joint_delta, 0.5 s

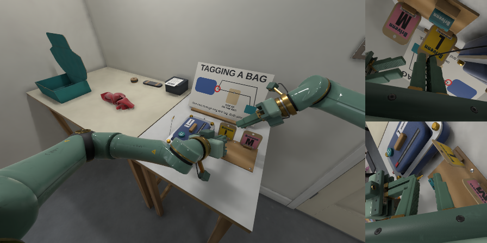R joints 106 20 -95 60 -66 78 -39, 631 -12 130, -11 72 -69, 69 -45 -57, 23. L joints 71 36 -77 124 23 -76 -68, 577 41 87, 85 -38 -37, 26 91 -33, 4. Torso joints 204. Base. Head 23 39. Camera 206 34 447, 71 31 -63, 40 -92 0

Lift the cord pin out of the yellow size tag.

R512452445452530363933503 L498430518427513419533497
